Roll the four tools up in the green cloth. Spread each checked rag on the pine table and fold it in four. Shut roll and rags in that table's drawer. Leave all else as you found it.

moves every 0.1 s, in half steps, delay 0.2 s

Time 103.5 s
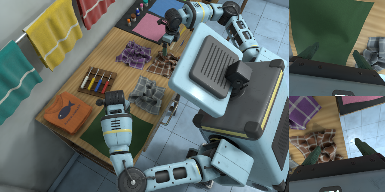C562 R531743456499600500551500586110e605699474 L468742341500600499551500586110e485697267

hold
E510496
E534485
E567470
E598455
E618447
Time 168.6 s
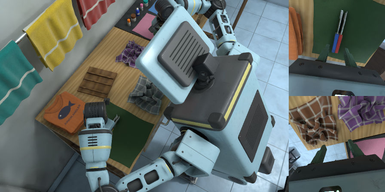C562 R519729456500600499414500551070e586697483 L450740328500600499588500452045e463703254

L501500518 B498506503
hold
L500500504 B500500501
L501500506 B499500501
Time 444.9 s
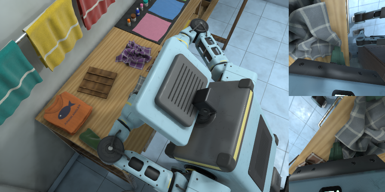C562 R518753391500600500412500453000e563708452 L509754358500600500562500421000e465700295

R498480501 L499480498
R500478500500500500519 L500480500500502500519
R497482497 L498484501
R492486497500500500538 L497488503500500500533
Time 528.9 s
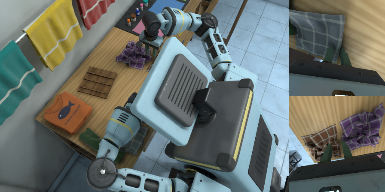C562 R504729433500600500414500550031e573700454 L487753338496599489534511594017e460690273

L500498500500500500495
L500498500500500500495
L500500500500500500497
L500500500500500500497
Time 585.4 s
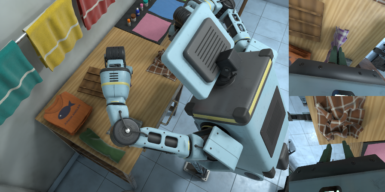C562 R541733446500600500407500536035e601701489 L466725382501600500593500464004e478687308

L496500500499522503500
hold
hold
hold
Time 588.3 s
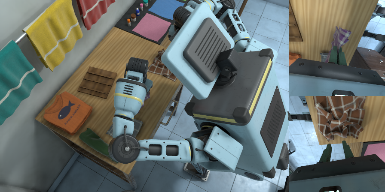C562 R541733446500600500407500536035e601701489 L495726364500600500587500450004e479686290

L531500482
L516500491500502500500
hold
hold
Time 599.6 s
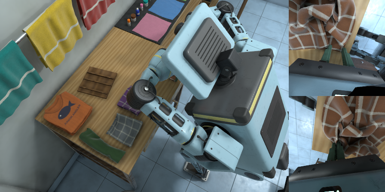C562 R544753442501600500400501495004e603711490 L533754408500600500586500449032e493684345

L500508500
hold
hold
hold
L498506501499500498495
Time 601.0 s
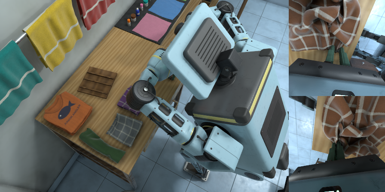C562 R544753442501600500400501495004e603711490 L531754410500600500586500449011e492685344

hold
L500504500499500498497
hold
hold
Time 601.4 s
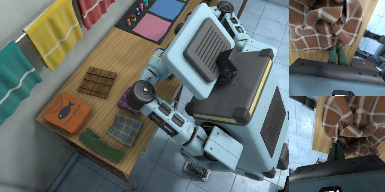C562 R544753442501600500400501495004e603711490 L530754410500600500586500449002e492685344

hold
R501490502500504500500 L499492498
R502474503500506500500 L495476496e502482492
R501452506500508500500 L491454493
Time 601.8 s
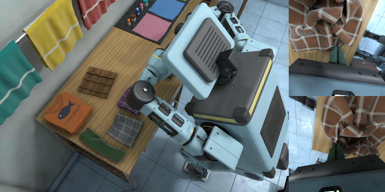C562 R545752442501600500400501496004e603710490 L530753410500600500586500449002e492685344

R500438507500510500500 L489440493
R497432506500508500500e499464498 L484434493
R497432506501508502500 L482434492501500502500
R492436507503512505500e499462494 L479436492503500505500e496486481
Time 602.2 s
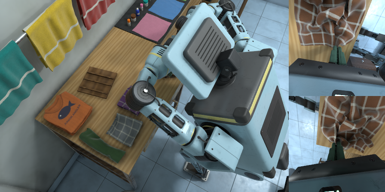C562 R544738444500600500400500503004e603704490 L527740408500600500586500449002e492679340

R486440508502516508497e503452494 L473438493502500508500e493492481
R477440509503516510500e499454491 L465440495503500510500e499480479
R472438512504516511500e489466490 L460438496506500510500
R469440514506516510505e484470489 L455438494506500510500
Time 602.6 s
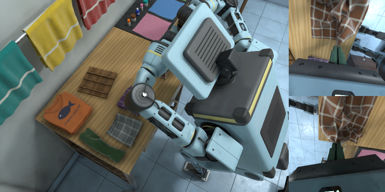C562 R541724446494600503401494514003e603695488 L520726407494600503586507449002e492675336

R465440516506516510500e480468486 L450438494505500509500
R461440516503516510500e480470486 L445440497505500509500
R457444518503518510500e477474485 L445442497506500510500
R456448519504518511500e476474484 L444446500506500510500
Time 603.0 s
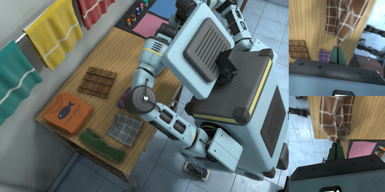C562 R533711449487599507404486526004e599688485 L509712406488599508585514449002e492670330

R455450517504516511500e478472483 L445450505506500510500
R450454522504512511500 L441452509505500509500
R443454525503510510500 L434454514505500509500
R435454527503510510500 L427456518505500509500
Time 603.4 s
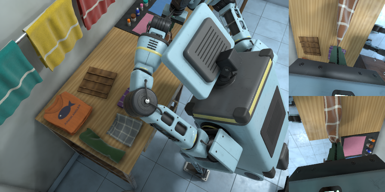C562 R524701453481598511409479535004e594683481 L498702407482598511584521450002e493667327

R427454529503510510500 L420454522503500510500
R423456531504508511500 L416456526505500509500e517492525
R423460531504508511500 L416460526505500509500e520492530
R429466530504508511500 L424464524505500509500
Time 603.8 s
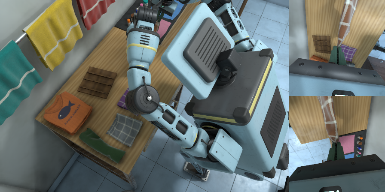C562 R508691460476596514413472541004e584678474 L481692412476596514582528451002e495666331

R439470527503510510500 L436470521506500510500
R454478520503510510500 L453478518506500510500
R469486511503508510500 L468486512505500509500
R485494506502504508500 L483494507
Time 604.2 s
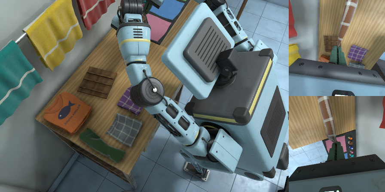C562 R495684465470594518419465546004e576674467 L466685416470594518580535452002e499666338

L495498503502498503500
hold
hold
hold
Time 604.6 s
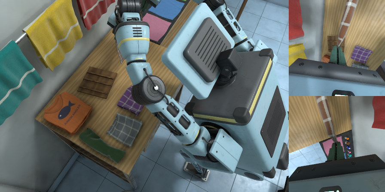C562 R494683466468593519420462547004e575674466 L464685417468593519580537453002e500666339

hold
hold
hold
hold
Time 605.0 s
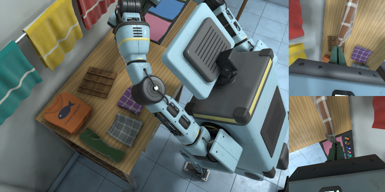C562 R493684466468593519420462547004e575674466 L464685417468593519580538453002e500666338

hold
hold
hold
hold
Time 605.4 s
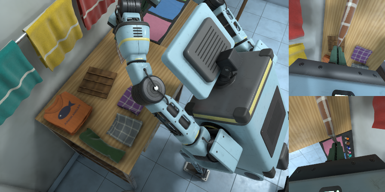C562 R493684466468593519420462547004e575674466 L464685417468593519580538453002e500666338

hold
hold
hold
hold
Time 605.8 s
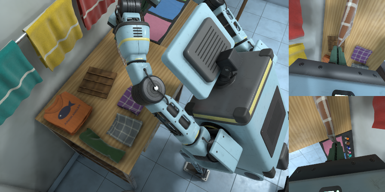C562 R493684466468593519420462547004e575674466 L464685417468593519580538453002e500666338

hold
hold
hold
hold
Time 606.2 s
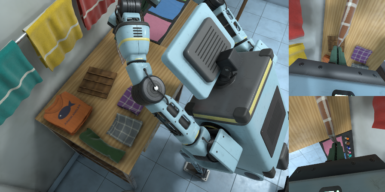C562 R493684466468593519420462547004e575674466 L464685417468593519580538453002e500666338

hold
hold
R495540503499500498500e505514513 L494524501499500498500
R491578508498500497500e505534525 L488548503498500497500
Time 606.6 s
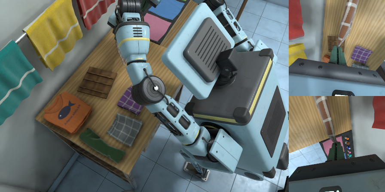C562 R493684466468593519420462547004e575674466 L464685417468593519580537453002e500666338

R492586510e505540527 L488556503498500497500
R498570504498500497500 L496548500498500497500
R510552497 L508538493
R518540492 L516534488
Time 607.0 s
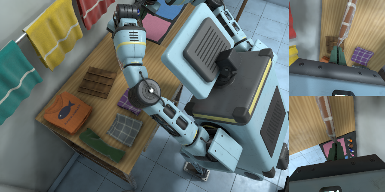C562 R492701467470594518419465547004e576682472 L463696417470594518581534452002e495670337

R527532487 L526532485e483502471
R533532481 L531534482499500498500e485500467
R538538478497500495500 L537538476498500497500
R541544476495500491500 L540546474496500493500
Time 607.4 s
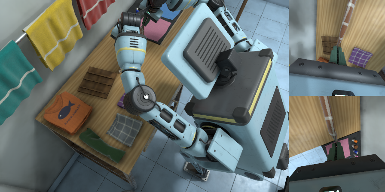C562 R497708464470594518419465547004e581686477 L468703414471594518581534452002e491672330

R545550474495502491500e526518520 L547552473495500491500
R548554472495502491500e531518521 L552556470495502491500
R553556471495500491500 L553558469495500491500
R553556469495500491500 L554562466495500491500
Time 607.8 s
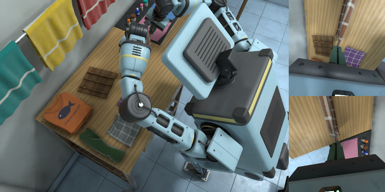C562 R508720457476596515418472549004e587690481 L479716407476596515583528451002e487675324

R552552470495500491500 L557560467495500491500
R550548471495500491500 L557558467494500490500e490512483
R548546472493500488500 L557556467491500489500
R547542473491500484500 L558554464489500486500
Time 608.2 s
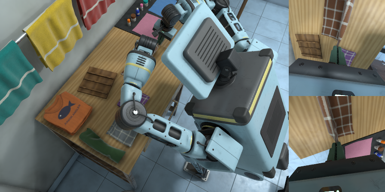C562 R518731451481598512416478550004e592696485 L490728401482598511584521450002e483679319

R547536473490500483500e510508506 L559552466490500483500
R545530474490500483500 L557546467491500484500
R544524476492500486500 L554536466493500488500
R544520476494500490500 L551526468494500490500
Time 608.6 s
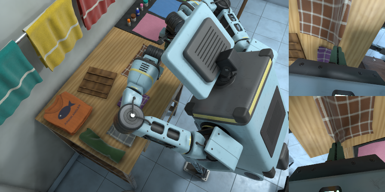C562 R530740445494600504414493551004e594699486 L505740392493600504586508449002e481683318

R543514475495500491500 L548518472495500491500e498504497
R538510478496500493500 L543512475495500491500e502496499
R522506487 L525506483e501496497
R509502495499500498500 L508502493e499502498
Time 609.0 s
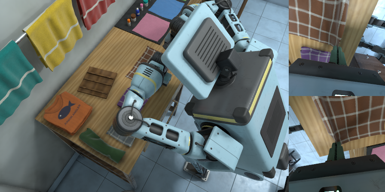C562 R538743440499600501414499551004e597701487 L515743386499600501586501449002e481684317

R502500499499500498500
L500500500
hold
hold
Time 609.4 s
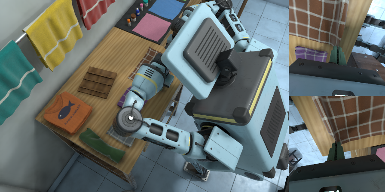C562 R539743439500600500414500551004e597701488 L515743386500600500586500449002e480684317

R498512501 L500510500
R497524502 L498524501
R498536504 L498538501
R498542504 L497544502
R498538501 L498538501
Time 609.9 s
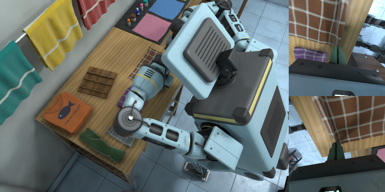C562 R538747440500600500414500551004e597703488 L515748386500600500586500449002e480687318

R498528501 L498528501
L500514500
R501506502 L500506500
hold
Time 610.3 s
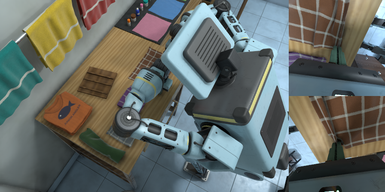C562 R538753440500600500414500551004e597706488 L515754386500600501586501449002e479691318

hold
R502506499499500498510 L499502498499500498507
R503506498499500498519 L501502497499500498512
R510506497 L504504495
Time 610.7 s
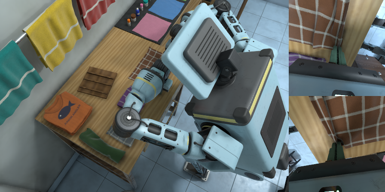C562 R538753440499600500414500551006e598706488 L515754386500600500586500449004e479691318

R511506496502500499512 L507502496500500500506
R515504494 L509502495
R516504491500500500510e507494500 L510502494498500501506e503492501
R517504490 L512502493e503488501
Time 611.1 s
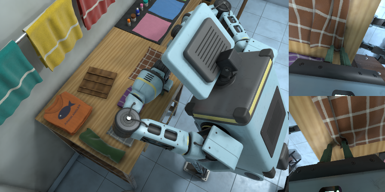C562 R540753439499600500414499551033e598706488 L516754385500600501586500449020e479691318

R518504492499500498510 L512502493500500500506
R516504491 L509502495
R512504493499500498509 L507502496500502500506
R510504494 L507502496
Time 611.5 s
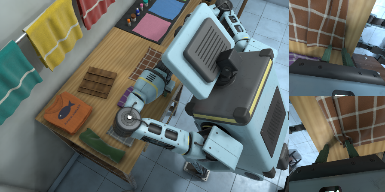C562 R543753437499600500414499551053e600706489 L518754384500600500586500449032e479689318

R508502498 L505500497
R504488500 L501486497
R500472500 L500470500
R497460502 L497458502
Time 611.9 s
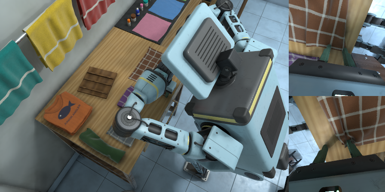C562 R545752436499600500414500551062e601705489 L519753383500600500586500449038e479689318

R491458505502500499497 L493456504500500500505
R479468512 L479468512
R464478521500500500496e484486493 L462480522500500500506
R445486532e479490492 L440486536e502500508
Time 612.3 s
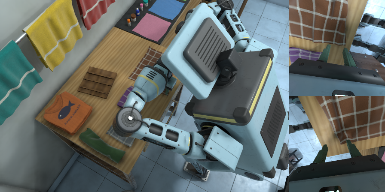C562 R542743438500600500414500551057e599702488 L516744385500600501586500449047e480685317

R431488541e471494489 L422488546500500500504e503504517
R426490544 L417490551e503506521
R429492542500500500497 L419492548500500500503
R443496533 L435494539
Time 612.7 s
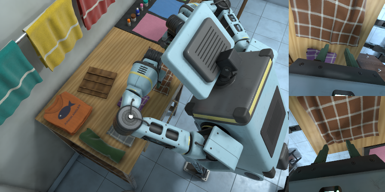C562 R529741445500600500414500551057e593700486 L501742394500600500586500449051e481686320

R462498522 L456498528
R481498511 L478498513
hold
L500500500
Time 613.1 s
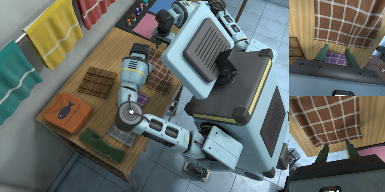C562 R520740451500600500414501551054e588700484 L491741400501600500586499448054e481688324

hold
R502502499
R511504491500496500500
R526504480500492500497
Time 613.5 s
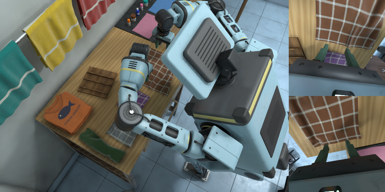C562 R520740450500600500414500550054e588700484 L491741400500600500586500449054e481688324

R542506468500492500500
R557510459500492500500e530498512
R563510454500490500500
R560508456500490500500
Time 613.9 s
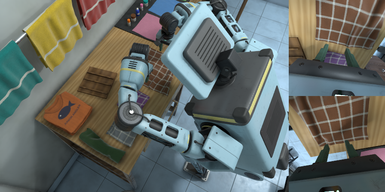C562 R530742443500600500411499545051e592701486 L491741400500600500586500449054e481688324

R547508465499492498500
R532506476499492498500
R518504487
hold
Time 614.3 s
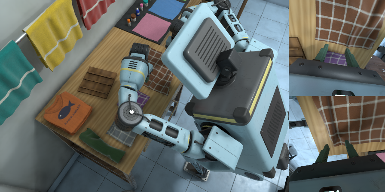C562 R539743436500600500408500539051e595701487 L491741400500600500586500449054e481688324

hold
hold
R501510502500500500495
R502520503500502500500
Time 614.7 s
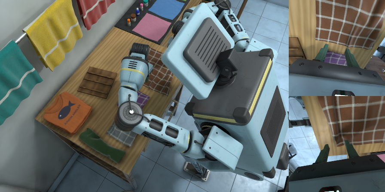C562 R540744436500600500408500539051e596702487 L491741400500600500586500449054e481688324

R504532507500504500495
R505538509500504500495
R504534507
R503524505500502500495e509506504
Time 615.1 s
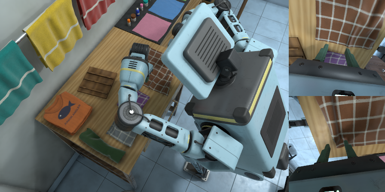C562 R541751437500600500409500541041e597705488 L491741400500600500586500449054e481688324

R501514502
hold
hold
R500504500500500500497
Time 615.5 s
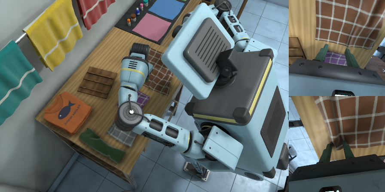C562 R541753438500600500409500542036e598706488 L491741400500600500586500449054e481688324

hold
R501504502499500498497
hold
hold
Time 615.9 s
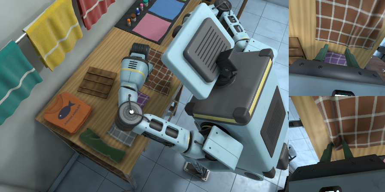C562 R541753438500600500409500542030e598706488 L491741400500600500586500449054e481688324

R500504500500500500497
hold
R502504499500500500497
hold
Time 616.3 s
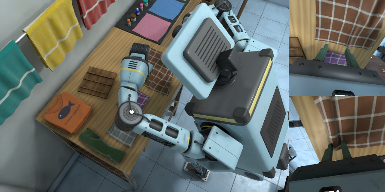C562 R541753438499600500409499542027e599706488 L491741400500600500586500449054e481688324

R502504499499500498497
hold
R500504500499500498497
hold
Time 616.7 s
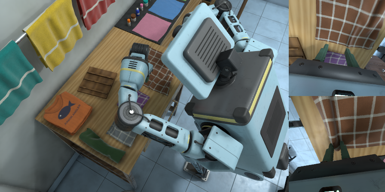C562 R541753438499600500409499542021e599706489 L491741400500600500586500449054e481688324

hold
R502504499502500499497
hold
R500504500499500498497
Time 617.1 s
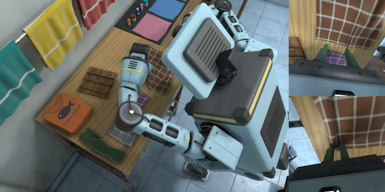C562 R541753438499600500409499542016e599706488 L491741400500600500586500449054e481688324

hold
hold
R502504499500500500497
hold
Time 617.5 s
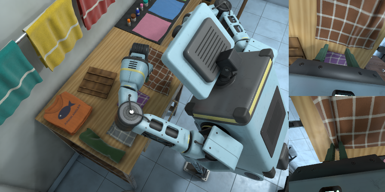C562 R541753438500600500409500542011e598706488 L491741400500600500586500449054e481688324

R501502502499500498497
hold
R500504500500500500497
hold
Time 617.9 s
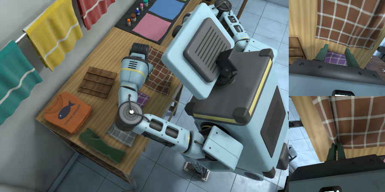C562 R541753438500600500409500542004e599706488 L491741400500600500586500449054e481688324

hold
R500502500
hold
R500502500500500500507
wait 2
